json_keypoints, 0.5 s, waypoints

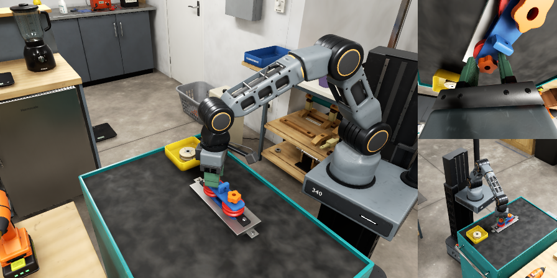R 523 -200 72, 1 0 -100, 85 53 1, 40. Base. Camera 975 249 598, -59 -61 -54, -72 69 0
{"arm": {"points": [521.5, -199.5, 192.3, 497.1, -215.7, 72.1, 548.0, -183.8, 72.5]}, "base": [0.0, 0.0, 0.000]}

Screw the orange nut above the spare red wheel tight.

{"arm": {"points": [522.1, -199.2, 191.5, 525.9, -229.3, 71.6, 519.6, -169.6, 71.5]}}
